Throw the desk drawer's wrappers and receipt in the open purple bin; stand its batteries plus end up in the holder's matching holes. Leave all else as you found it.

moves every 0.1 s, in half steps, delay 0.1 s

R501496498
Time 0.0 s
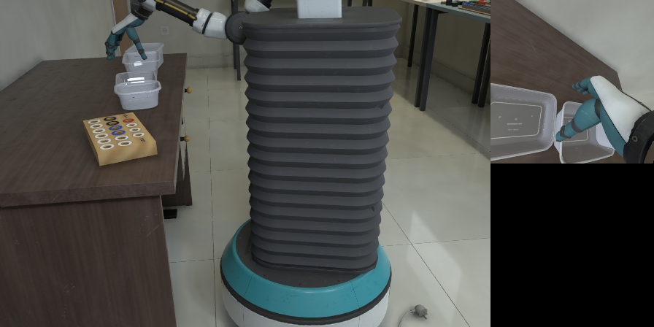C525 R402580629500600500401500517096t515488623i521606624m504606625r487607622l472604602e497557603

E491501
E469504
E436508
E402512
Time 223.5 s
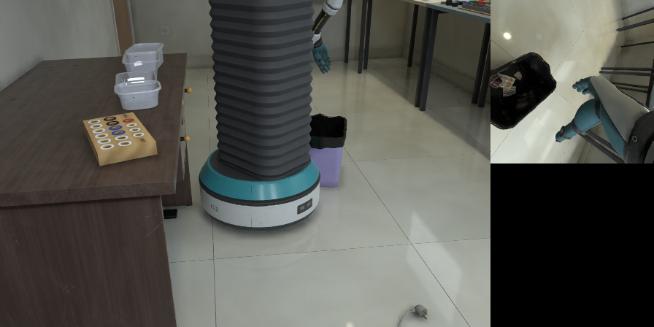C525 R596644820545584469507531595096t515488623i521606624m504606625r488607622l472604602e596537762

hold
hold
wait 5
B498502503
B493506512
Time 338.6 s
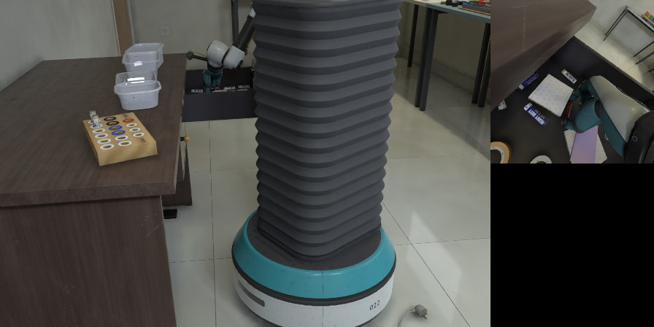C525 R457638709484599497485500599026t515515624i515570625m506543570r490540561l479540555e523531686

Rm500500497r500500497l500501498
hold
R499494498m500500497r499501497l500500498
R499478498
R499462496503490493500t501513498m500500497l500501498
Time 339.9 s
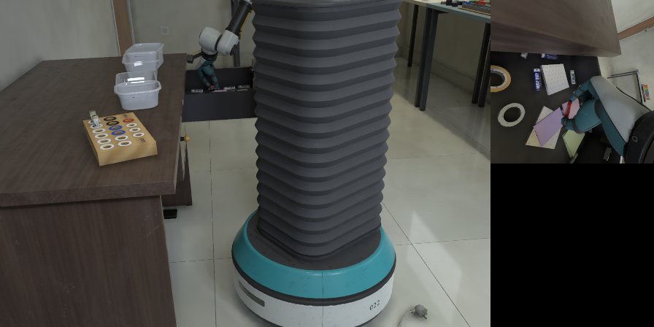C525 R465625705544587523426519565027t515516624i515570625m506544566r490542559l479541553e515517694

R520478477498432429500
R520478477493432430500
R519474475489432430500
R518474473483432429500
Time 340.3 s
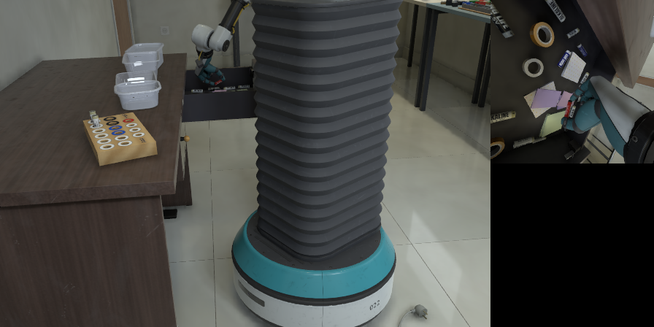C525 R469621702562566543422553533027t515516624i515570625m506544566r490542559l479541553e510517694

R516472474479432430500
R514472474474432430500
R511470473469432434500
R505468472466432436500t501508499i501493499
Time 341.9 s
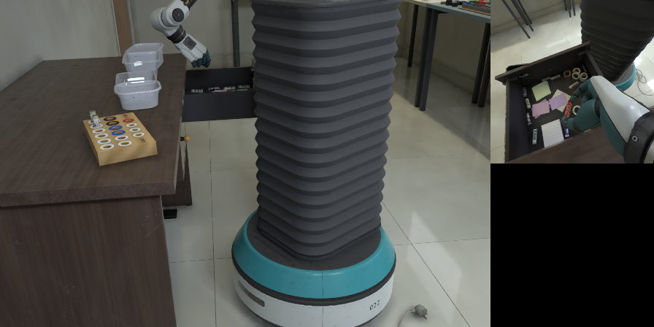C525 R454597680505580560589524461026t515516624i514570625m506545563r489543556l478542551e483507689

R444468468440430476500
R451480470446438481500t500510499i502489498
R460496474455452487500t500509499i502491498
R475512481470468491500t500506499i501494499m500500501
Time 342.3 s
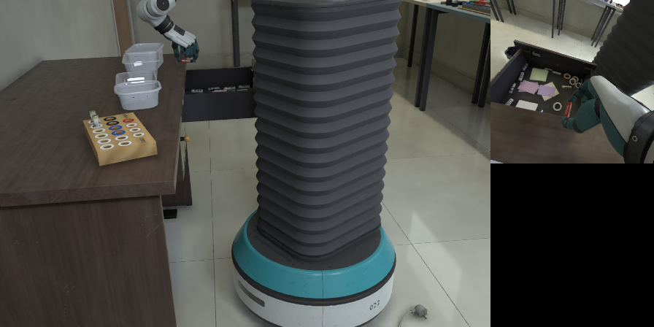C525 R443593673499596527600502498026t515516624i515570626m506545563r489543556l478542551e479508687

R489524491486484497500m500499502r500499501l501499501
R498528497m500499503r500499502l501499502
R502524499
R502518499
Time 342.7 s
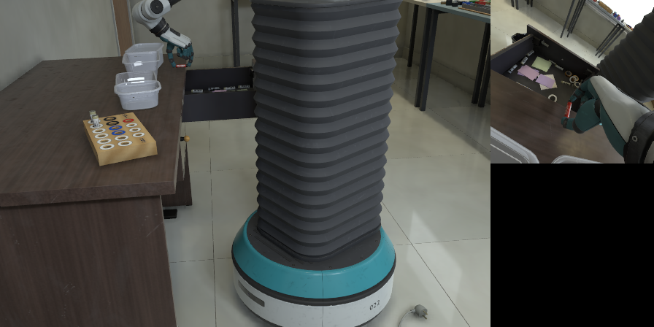C525 R440598671499599517600499509026t515516624i515570626m506544565r490542558l478541553e483518684

R502512499
R502506499
hold
Rm500500501r500500501
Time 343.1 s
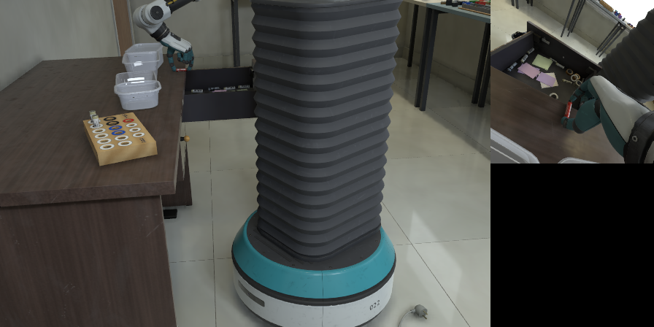C525 R441600671499598517600500509027t515516624i515570626m506544566r490542558l478541553e484521682

Rt500508499i501492498
Rt500510499i501491498m500500499r500500499
Rt501508500i501493499l500500499
Rt500503500i500498500m500500499r500500499
R502498499t500499500i500501500m500500501r500500501l500500501
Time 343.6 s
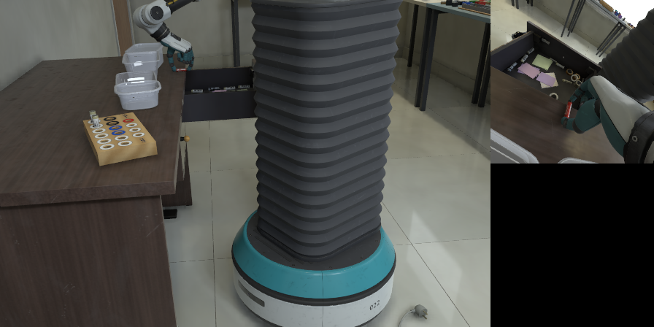C525 R441600671499598517600500509026t515516624i515570625m506544565r490542558l478541553e484521682

R502496499t500496500i500503500r500500501l500500501
R502494499t500495500i500505500
R502490499t500495500i500510500m500500504r500499503l500500502
R502484499t500499500i500507500m500500506r500498503l500500503
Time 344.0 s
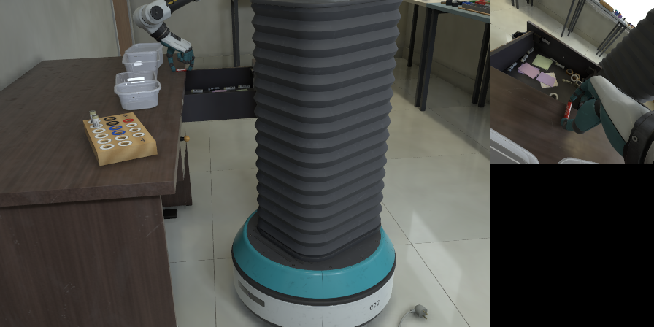C525 R441600671499598517600500509033t515511624i515575626m506544566r490542559l478541554e483520683

R502476499t500503500i500503500m500500506r500498504l501498503
R500468500m500500504r500499503l501498503
R500464500l501499503
R503464501502498499500m500500501r500500502
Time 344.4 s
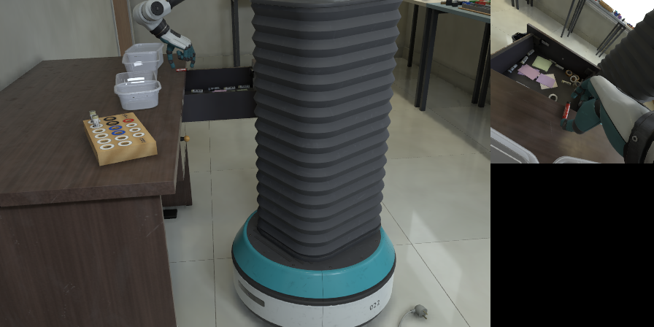C525 R441596671499598518600500509034t515513624i515580626m506544573r490540564l478539558e481512686

R512472511511486502500
R520484525522474507500r500501501
R516498535530462516500r500501501
R506510537533454524500
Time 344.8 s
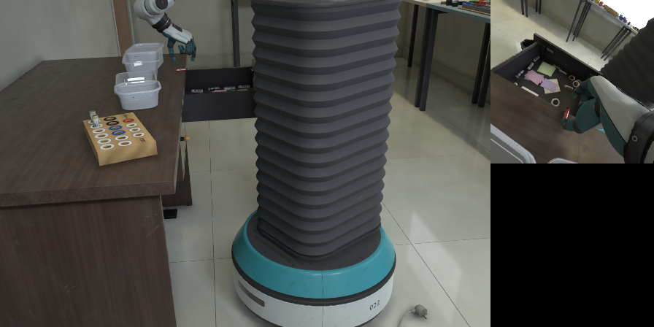C525 R442592676491595529597502524033t515513624i515580626m506544574r490540566l479539559e480505689

R500512532533452531500
R495508525531452535500
R495500518527452540500
R496496512525452544500
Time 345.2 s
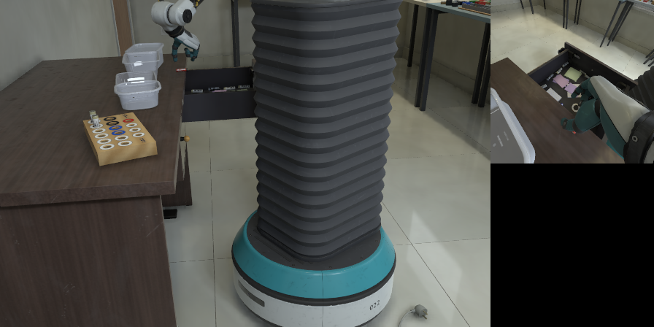C525 R441594681464585539585513551033t515513624i515580626m506544574r490540566l479539559e495517690

R499494506523452545500
R502494499520450544500
R509496492521446541500
R513498484523440538500
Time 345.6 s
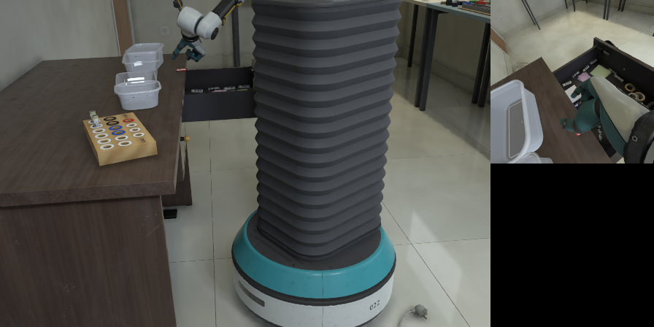C525 R439592682427562529554525581033t515513624i515580626m506544574r490540566l479539559e516525690

R520504477526438528500
R527508472531436520500
R532514469531440510500
R531518471529448504500
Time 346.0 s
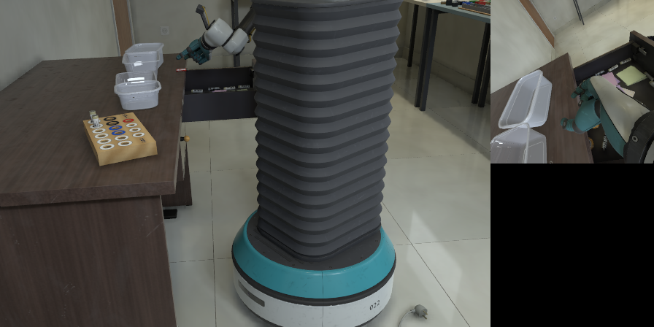C525 R443593676412547506514514598033t515513624i515580626m506544574r490540566l479539559e535528686

R528520476524460500500
R520516484519472499500
R514510488513482498500
hold
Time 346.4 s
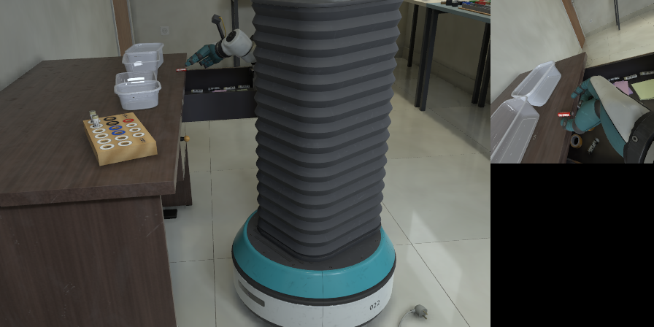C525 R448597672412547493493500600033t515513624i515580626m506544574r490540566l479539559e541528685

hold
R499498498
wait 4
R489502498502492489500t500511500i500489500
R481506496503486479500t500512500i500488500
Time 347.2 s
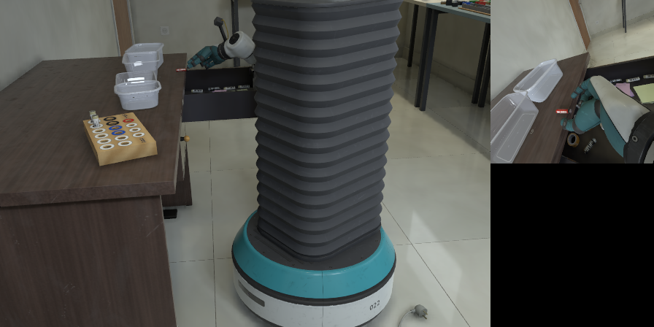C525 R448597672412548493491499600033t515514624i515579626m506544574r490540566l479539559e541527685

R478510496504486481500t500511500i501487500
R483514497502492489500i500493500
R491514497501498494500t500503500
R496510498t500504500
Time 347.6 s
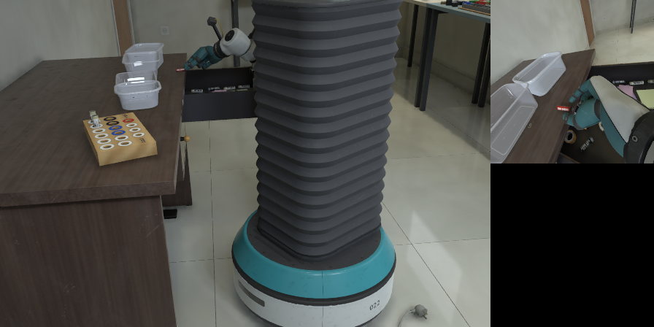C525 R444601672419557487484499599013t515527625i515565626m506544574r490540566l479539559e537526687

Rt500503499i501495499
Rt500503500i500499500
R499502498t499502500
hold
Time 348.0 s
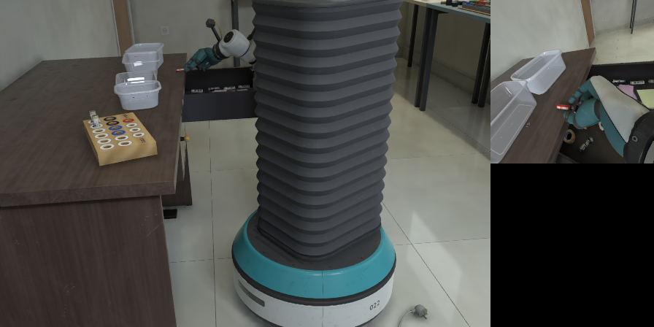C525 R444601672419557488484499599009t516530624i516564626m506544574r490540566l479539559e537527687

Rt499500500
Rt500505500i500494500
hold
Rt500505500i500493500
Rt499505500i500491499
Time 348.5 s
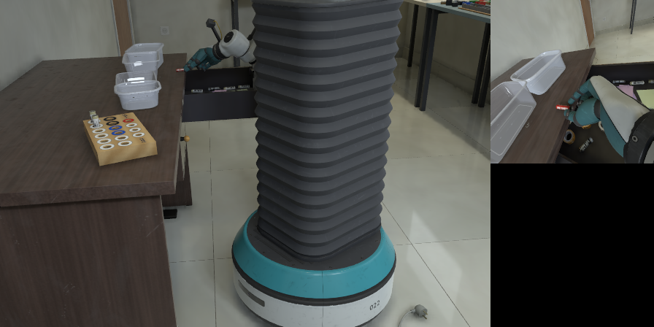C525 R444601672419557488484498599002t515535625i516561627m506544574r490540566l479539559e537527687

Rt499505500i500490499
Rt500505500
Rt500503499i501493498
Rt501507497i502489496m500500499r500500499l500500499
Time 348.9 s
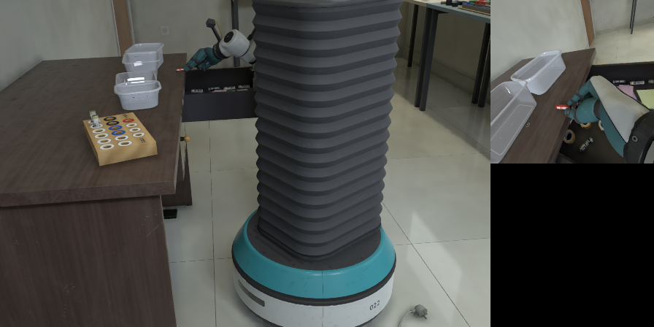C525 R444601672419557488484499599000t515537625i516557627m506544574r490540566l479539559e537527687

Rt501511495i502485494m500500497r500500497l501500497
Ri502485495
Ri502486495m500500497r500500497l501501497
R499502496t501512496m500500497r500500497
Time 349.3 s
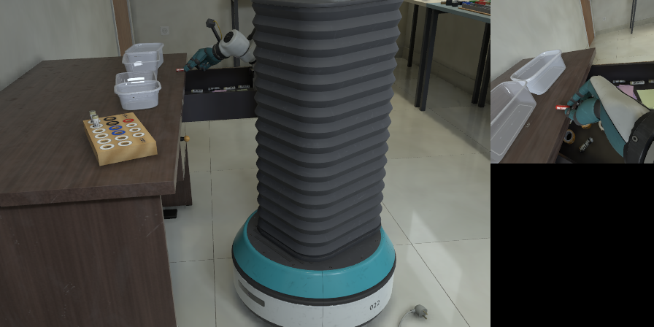C525 R444601672419557488484499599000t515537624i517556626m506544571r490540563l479540556e537527687

Rm500500497l500500498
Rm500500497r500500497l500500498
hold
R498498497m500500497r500501497l500501498
R499482496
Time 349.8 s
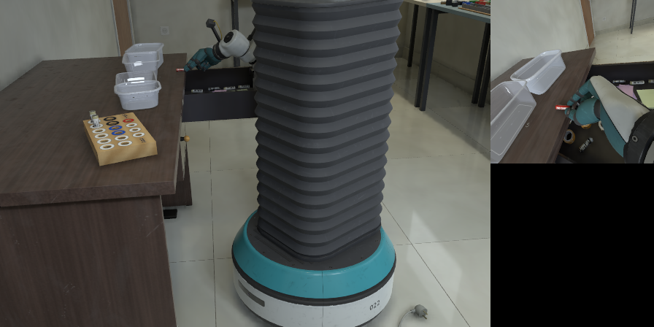C525 R444601672419558488484499599000t515537624i517555626m506544566r490541558l478541553e537527687

R497464492496502501500m500500497r500501498l500501498
R496458476475520502500t501510497i501489496m500501498r500501498
R495464457453542505500t501506498i501492497
R495476436435558503500t501506499i501494498m500500501r500501501l500500501
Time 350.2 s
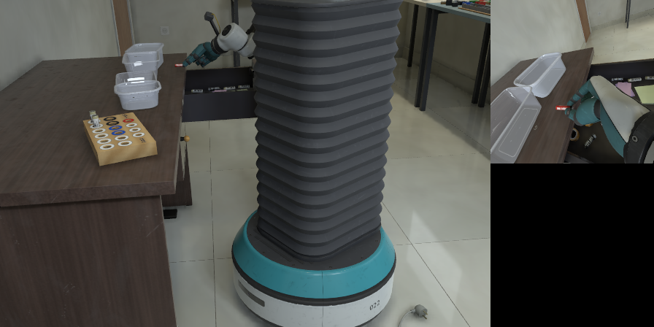C525 R443595668417554489496514599000t515536624i516555626m506545563r490542556l478541551e536525688

R496484423426564502500m500499502
R498488412424564498500t501507498m500499502r500500502l501499502
R499490402426562495500t501509498i501493498
R499490392429558488500t501510497i501491497
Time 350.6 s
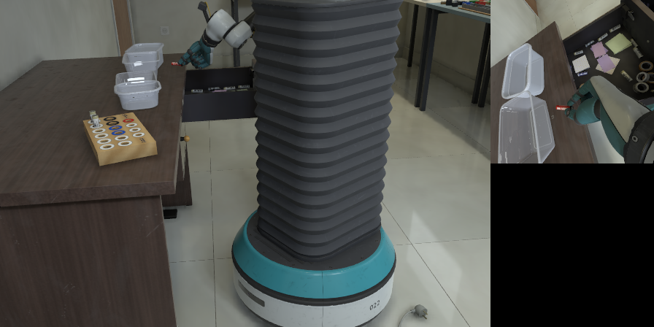C525 R443592653414552499535559573000t515536625i516556626m506544565r490542558l479540553e535536679

R500488382430554482500i501489497m500501499r499501499l500501499
R501486374434548477500t502511496i502488496m500501498r499501498
R501484366438542472500t502512496i502487495l500501498
R502482361443532466500i502487495
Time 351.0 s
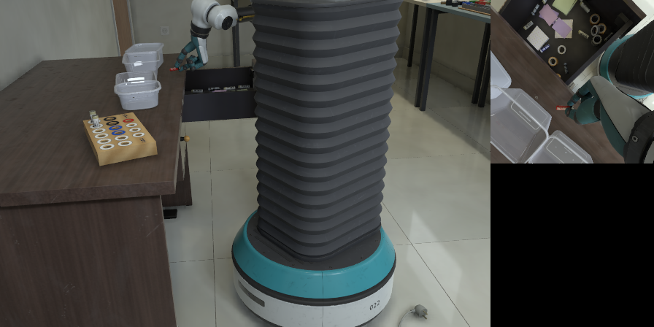C525 R444591629423563501562575525000t515537624i516555626m506545564r490543557l478541552e527548666

R505482361448524463500m500500499r500500499
R507482360451518460500
R507482360455514458500
R507482360458508456500
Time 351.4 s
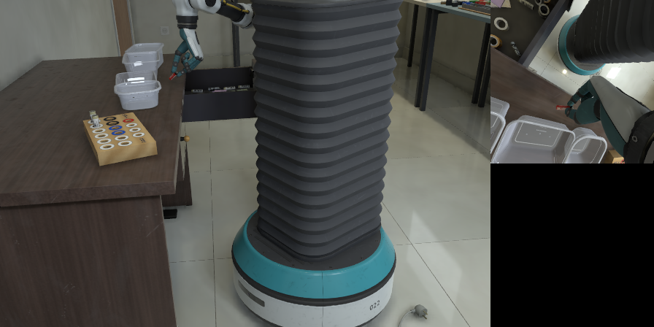C525 R446588599443581485582556490000t515537624i516555626m506545563r490542556l478542551e514556650

R508480362460502452500
R504478360460500452500
R499476363463500453500
R489474363464500454500
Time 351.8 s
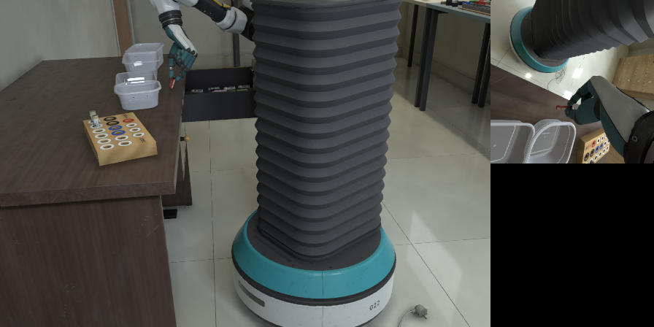C525 R447584571470588463595524479000t515537624i516555626m506545563r490542556l478542551e501558634

R479470362466500458500
R462468366469502465500
R450470370473506475500
R442472375480510485500
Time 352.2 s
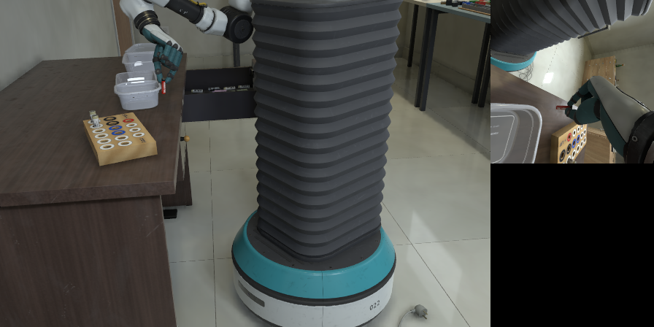C525 R441578548487585448597501476000t515537624i516555626m506545563r490542556l478542551e488555615

R437476376486512493500
R437480383494514502500
R443490394499514506500
R461514425503510508500
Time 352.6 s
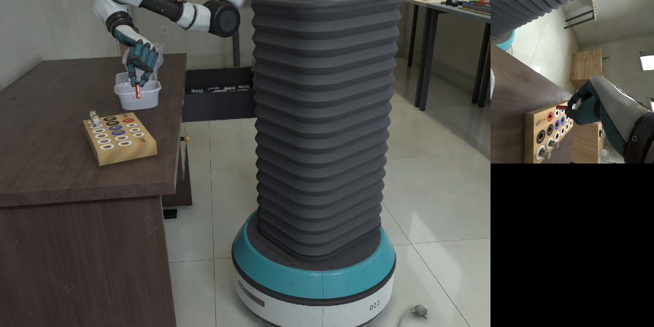C525 R428575522484582445595497468000t515537624i516555626m506545563r490542556l478542551e480546595

R477536455
R490544482502504506500
R495536496
R501522502t502511497i502490497r500501499
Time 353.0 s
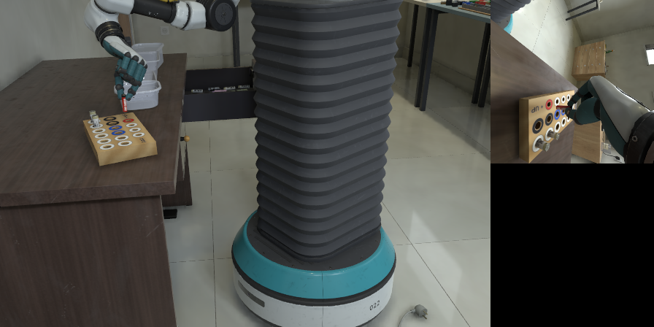C525 R426581519481582446594499466000t515537624i516555626m506545563r490542556l478542551e479543590

Rt501507498i501493498r500501500
Ri501494498m500500501r500500501l500500501
Rm500499502r500499502l500499502
Rm500499503r500499502
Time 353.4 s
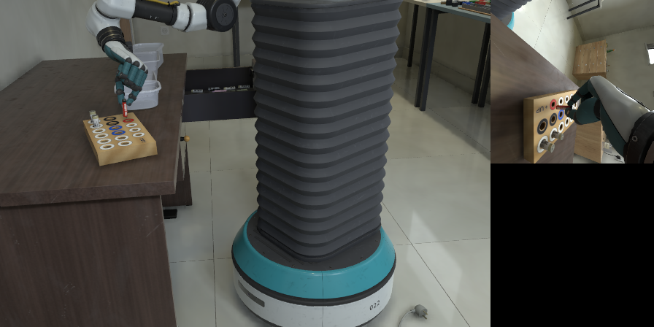C525 R426583519480582446594500466000t515537624i516556626m506544566r490542558l478541553e479543590

Rr500499502
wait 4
R504496502
hold
hold
